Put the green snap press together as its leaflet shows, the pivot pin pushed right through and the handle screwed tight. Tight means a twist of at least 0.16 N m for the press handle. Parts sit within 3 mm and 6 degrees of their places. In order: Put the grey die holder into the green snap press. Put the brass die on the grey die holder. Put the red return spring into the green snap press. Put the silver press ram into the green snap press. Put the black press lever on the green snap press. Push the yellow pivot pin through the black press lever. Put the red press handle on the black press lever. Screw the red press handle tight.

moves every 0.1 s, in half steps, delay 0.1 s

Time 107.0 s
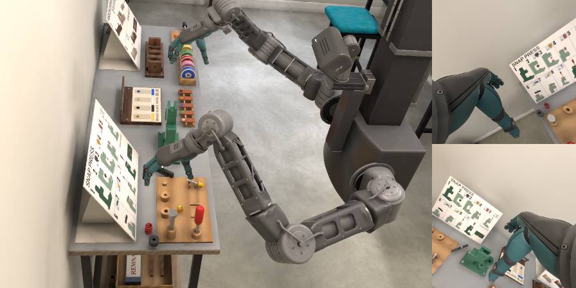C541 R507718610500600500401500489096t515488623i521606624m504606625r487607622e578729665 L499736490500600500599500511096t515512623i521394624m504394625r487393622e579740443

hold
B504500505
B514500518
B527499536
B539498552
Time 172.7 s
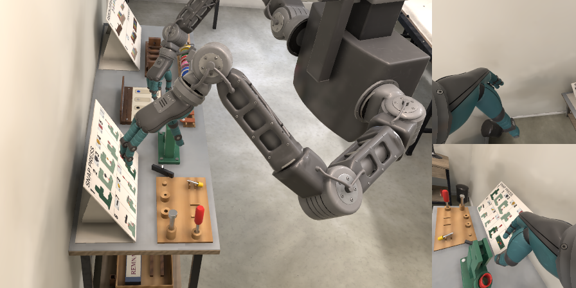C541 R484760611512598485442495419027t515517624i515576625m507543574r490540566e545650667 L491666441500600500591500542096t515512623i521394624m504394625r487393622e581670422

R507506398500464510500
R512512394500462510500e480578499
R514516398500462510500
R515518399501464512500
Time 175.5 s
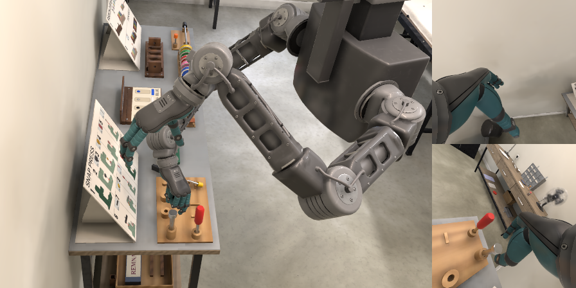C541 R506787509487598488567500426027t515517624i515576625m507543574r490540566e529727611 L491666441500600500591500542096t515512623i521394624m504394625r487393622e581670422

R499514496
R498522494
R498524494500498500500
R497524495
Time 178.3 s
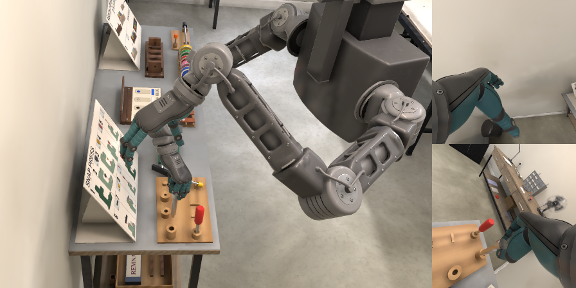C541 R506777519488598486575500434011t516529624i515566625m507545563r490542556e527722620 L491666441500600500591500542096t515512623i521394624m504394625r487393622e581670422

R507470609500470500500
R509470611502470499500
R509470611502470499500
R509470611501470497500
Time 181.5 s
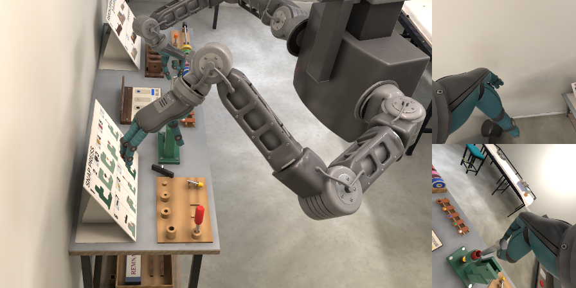C541 R495746626507598484591500541011t515529624i515565625m507545563r490543556e540671666 L491666441500600500591500542096t515512623i521394624m504394625r487393622e581670422

R498520497505500497500
R499526498
R500528500
R500530500
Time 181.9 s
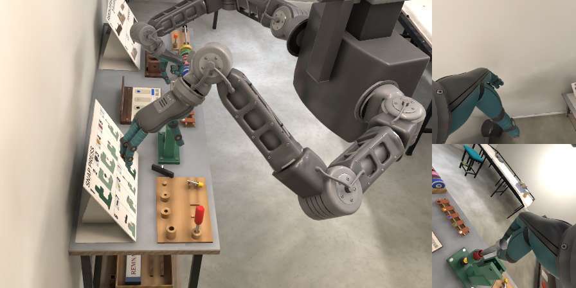C541 R494751625509599487591497541011t515529624i515565625m507545563r490543556e538678664 L491666440500600500591500542096t515512623i521394624m504394625r487393622e581670422

R499530503501500502500
R500532500
R500530500
R500530500
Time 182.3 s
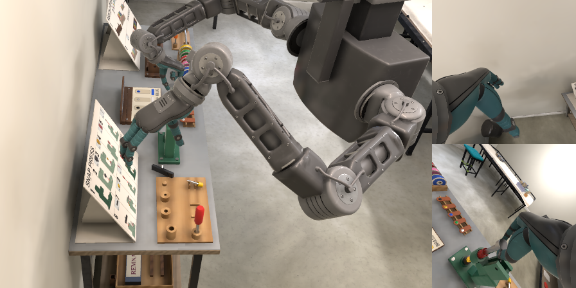C541 R494758625509599487591497541011t515529624i515565625m507545563r490543556e538681663 L491666440500600500591500542096t515512623i521394624m504394625r487393622e581670422

R500532500
R500538500
R500540500
R498542501t502518495
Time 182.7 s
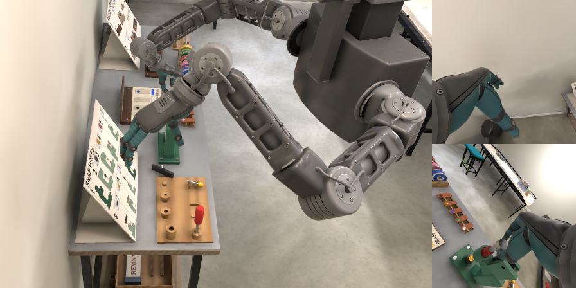C541 R494766625509599487591497541011t515529624i515565625m507545563r490543556e537686661 L491666440500600500591500542096t515512623i521394624m504394625r487393622e581670422

R498540501
R500532500
R500520500
R498514501
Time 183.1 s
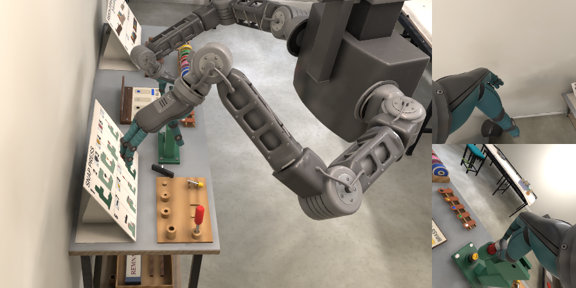C541 R494773625509599487591497541011t515529624i515565625m507545563r490543556e537690660 L491666440500600500591500542096t515512623i521394624m504394625r487393622e581670422

R498510501
hold
hold
R500498500
hold
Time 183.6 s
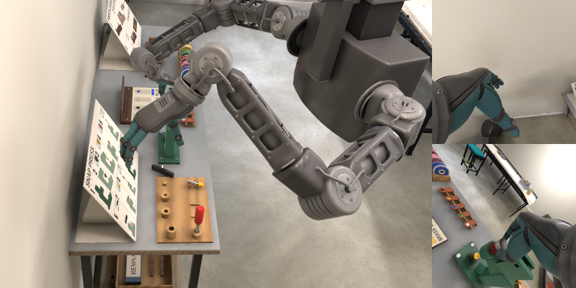C541 R494774625509599487591497541011t515529624i515565625m507545563r490543556e537691659 L491666441500600500591500542096t515512623i521394624m504394625r487393622e581670422

R500500500
hold
Rt502515496i503485496
R500502500t501506499i501494499
Rt500499500i500501500
Rt500497500i499502500
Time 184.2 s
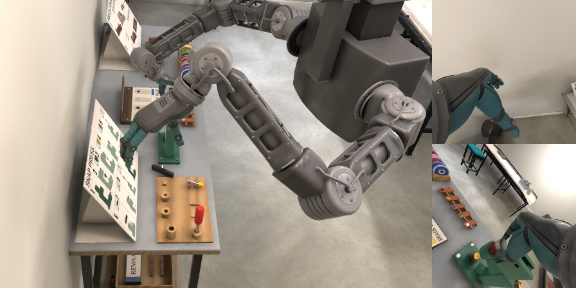C541 R494774625509599487591497541012t515528624i515566625m507545563r490543556e537691660 L491666441500600500591500542096t515512623i521394624m504394625r487393622e581670422

Rt500495500i500504500
Rt500491500i500508500m500499504r500499504
Rt500493500m500500506r500498506
Ri500504500m499500507r500497507
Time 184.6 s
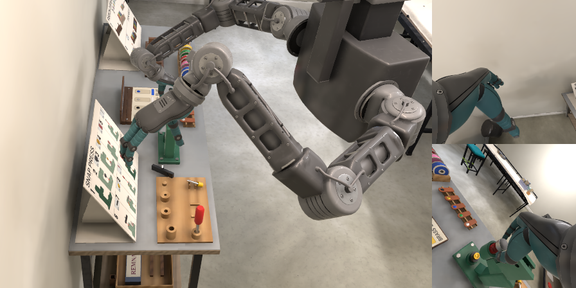C541 R494774625509599487591497541023t515520624i515574625m507544566r490542559e537691659 L491666441500600500591500542096t515512623i521394624m504394625r487393622e581670422

Rt500499500m499500506r500499505
Rm500499505r500499504
Rm500500502
R500492500m500500502
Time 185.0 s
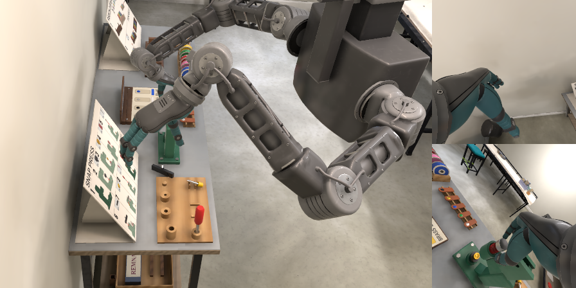C541 R494774625509599487591497541025t515519624i515575625m506543573r490540565e537691659 L491666441500600500591500542096t515512623i521394624m504394625r487393622e581670422

R498484501r500500501
R502466503
R509450503500498500500t500504500i500496500m500500501
R529436499498492501500t500505500i500495500
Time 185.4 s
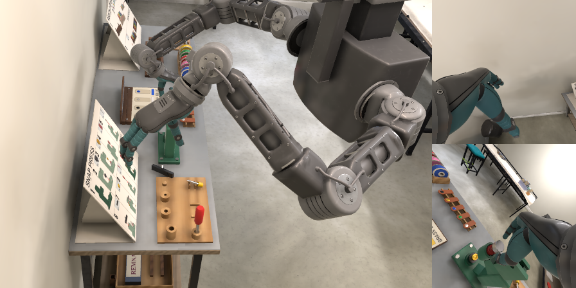C541 R495768626509599487591498542024t515520624i515574626m506543574r490540566e538686662 L491666441500600500591500542096t515512623i521394624m504394625r487393622e581670422

R548434489499488503500t500505500i500494500
R555456464499486503500t500502500i500497500
R552490435498484504500t501507499i501492499m500500499r500500499
R547518414497482502500t500502499i500497499m500500501r500501500
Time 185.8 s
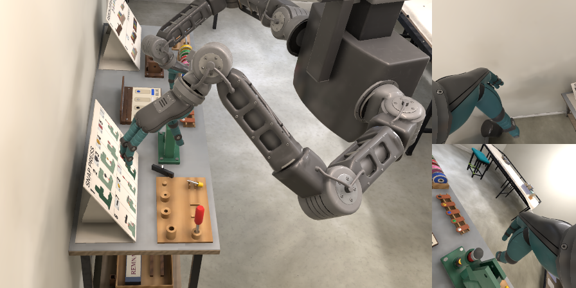C541 R505759619507599487586501551016t515525624i515568625m506543574r490540566e540676665 L491666441500600500591500542096t515512623i521394624m504394625r487393622e581670422

R542532403497484502500t500501500i499500500r500501500
R540538399499484503500t499498501m500500501r500500501
R539540398498484504500i500502501
R533542404498484504500t500499500
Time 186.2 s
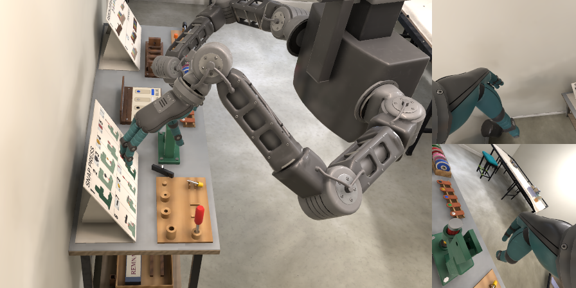C541 R514766598506599487579503561015t515526625i515568626m506543575r490540566e537693658 L491666440500600500591500542096t515512623i521394624m504394625r487393622e581670422

R526544414498484504500e472562446
R513548428499484506500e465540446
R499554442499484506500e474540448
R486562456498484504500e484542453
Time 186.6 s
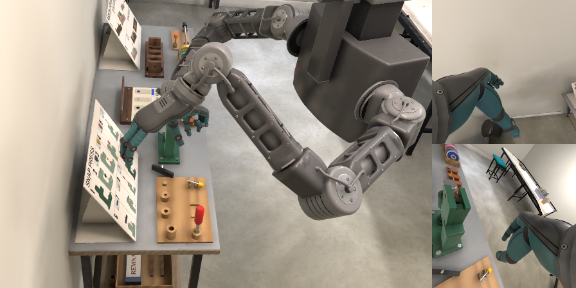C541 R517776582504599487571506570016t515525624i515568626m506543575r490540567e531705647 L491666441500600500591500542096t515512623i521394624m504394625r487393622e581670422

R475568471498482504500e489540456
R458572488498482504500
R445578502498484504500
R436582513499484506500
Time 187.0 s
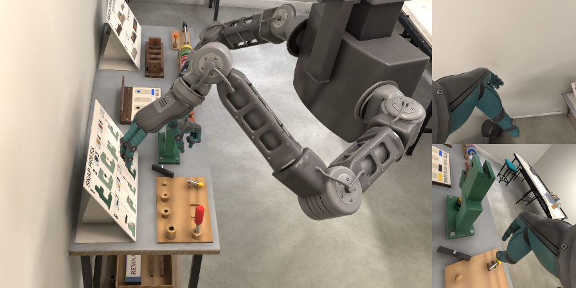C541 R509792578504599486562509578016t515525624i515568626m506543575r490540567e529712638 L491666441500600500591500542096t515512623i521394624m504394625r487393622e581670422

R435582518499484506500
R438574519499486506500
R445564516498488504500
R458550512498490504500
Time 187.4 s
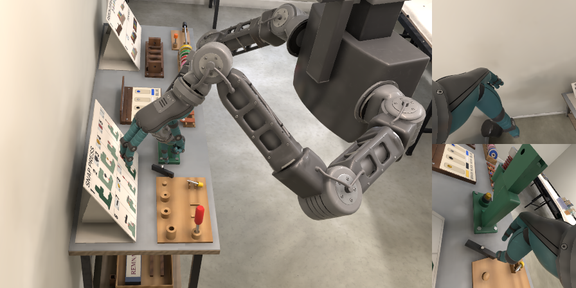C541 R496807582503599486553511584016t515525624i515568626m506543575r490540567e527717631 L491666441500600500591500542096t515512623i521394624m504394625r487393622e581670422

R468538510498492504500
R482522505
R491510504
hold
